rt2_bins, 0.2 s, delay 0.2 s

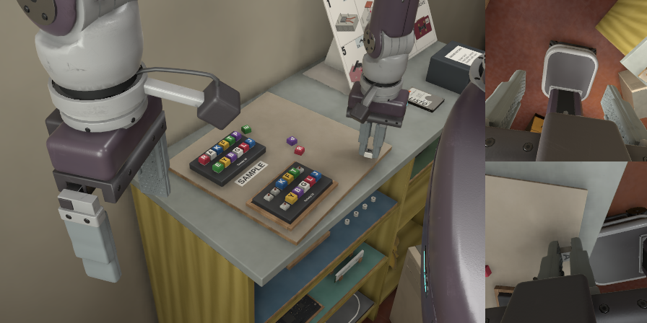R 223 -443 41, 0 0 -100, -100 8 0, 14. L 405 86 328, 0 0 -100, 0 -100 0, 94. Camera 203 377 686, 24 -72 -65, -96 -30 -2

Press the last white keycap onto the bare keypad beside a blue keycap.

0 141 142 134 128 128 193 255 128 128 128 128 128 128 0
